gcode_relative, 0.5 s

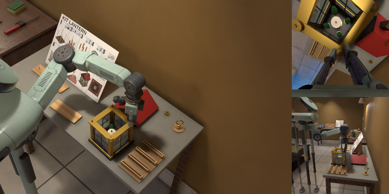R 574 -306 173, 0 0 -100, 92 38 0, 23. Base. Camera -303 -812 1504, 59 30 -75, 54 -84 8

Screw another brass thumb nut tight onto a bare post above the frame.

G91 G1 X0.7 Y-0.1 Z0.6 A-0.4 B-0.1 C49.5 S31.3
